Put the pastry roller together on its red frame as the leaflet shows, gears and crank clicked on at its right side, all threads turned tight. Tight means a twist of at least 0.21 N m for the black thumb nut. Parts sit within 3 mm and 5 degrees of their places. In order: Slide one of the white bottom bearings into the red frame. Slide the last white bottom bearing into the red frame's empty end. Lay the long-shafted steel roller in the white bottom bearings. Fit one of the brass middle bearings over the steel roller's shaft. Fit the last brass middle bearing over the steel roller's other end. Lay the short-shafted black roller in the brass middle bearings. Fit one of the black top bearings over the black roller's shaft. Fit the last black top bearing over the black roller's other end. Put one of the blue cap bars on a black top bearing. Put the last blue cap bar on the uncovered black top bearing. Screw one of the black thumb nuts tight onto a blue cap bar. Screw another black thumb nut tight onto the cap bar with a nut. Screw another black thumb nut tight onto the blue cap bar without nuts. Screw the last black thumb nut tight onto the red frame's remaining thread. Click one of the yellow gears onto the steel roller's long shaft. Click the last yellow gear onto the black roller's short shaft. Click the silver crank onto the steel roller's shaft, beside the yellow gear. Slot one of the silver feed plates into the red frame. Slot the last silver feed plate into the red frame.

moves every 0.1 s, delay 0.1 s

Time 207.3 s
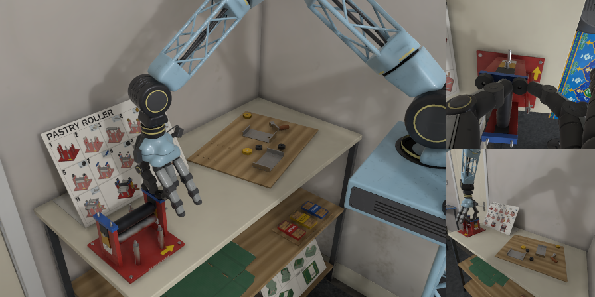C531 R459672480500600500572500430021t500475675i530608670m500520678r470606671e543536521

R501501501500550500500
R501501501500550499500i500495502r500496502
R501500501500550499500r500496502
R501501501500550500500
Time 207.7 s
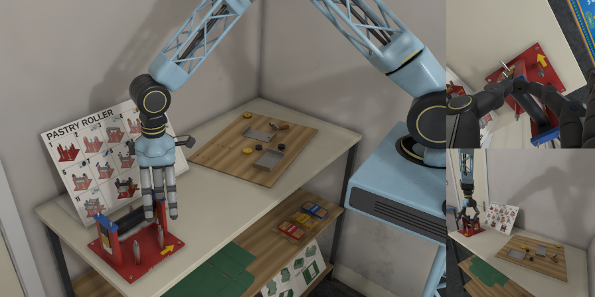C531 R459672480500600500507500400021t500476675i530602673m500520678r470600674e543530511

R501501501500550500500i500495502
R501500501500550500500
R501501501500550499500
R502500501500550499500e502493479
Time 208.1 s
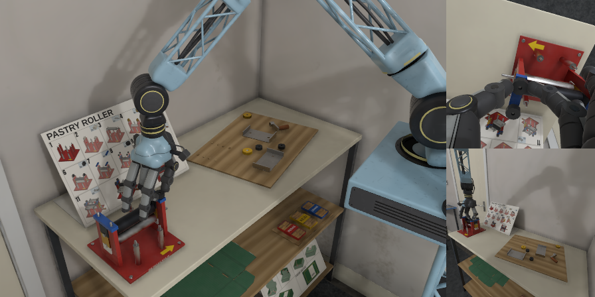C531 R459672480500600500439500421021t500477675i530597675m500520678r470597676e543527501

R502500501501551500500
R502501501501552500500
R502501500500552500500
R502500501500552499500
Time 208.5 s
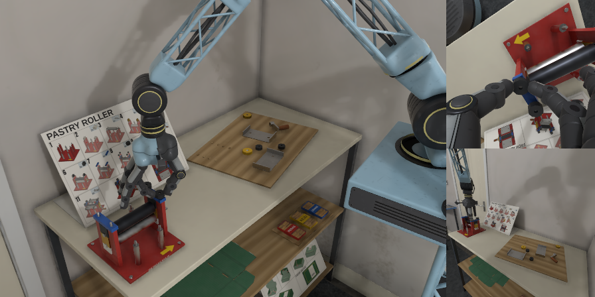C531 R459672480500600500401500484021t500477675i530596676m500521678r470597676e542525491

R502500501500552499500
R502501500501552499500
R502500500501552500500
R502500500501552500500
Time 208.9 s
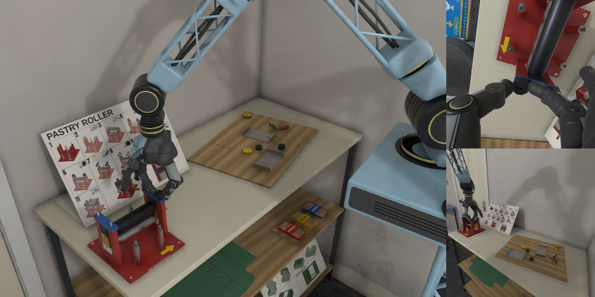C531 R458672480500600500417500556020t500477675i530596676m500521678r470596676e542524481

R502500500500552500500
R502501500500552500500
R502500500500552499500
R502500500500552499500
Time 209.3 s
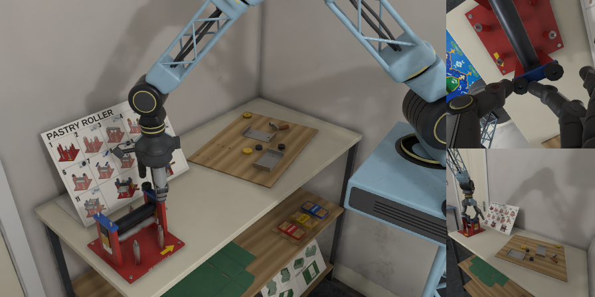C531 R458672480499600500479500598020t500477675i530596676m500521678r470596676e542524470

R502501500501552499500
R502500500501552500500
R502500499501552500500
R502500499500552500500
